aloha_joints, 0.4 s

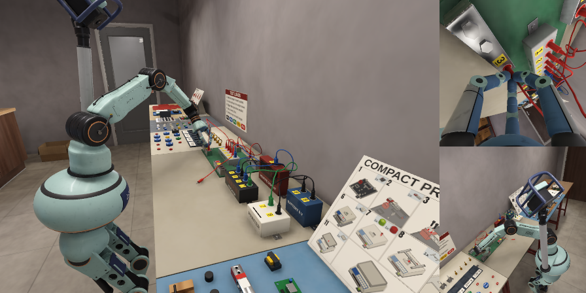R joints -44 53 71 -45 72 125, 505 298 71, 29 -56 -78, 42 -65 63, 5, tips 0 -13 146, 9 3 145, -8 3 146. Torso joints 287. Base. Camera 236 -956 499, 25 91 -33, 96 -27 -1
[-0.769, 0.918, 1.232, -0.778, 1.257, 2.178, 0.03, 0.000, -0.013, 0.146, 0.009, 0.003, 0.145, -0.008, 0.003, 0.146, 0.287, 0.000, 0.000, 0.000]

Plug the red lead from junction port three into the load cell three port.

[-0.769, 0.913, 1.234, -0.776, 1.257, 2.175, 0.01, 0.000, -0.015, 0.146, 0.008, 0.007, 0.144, -0.007, 0.006, 0.145, 0.287, 0.000, 0.000, 0.000]
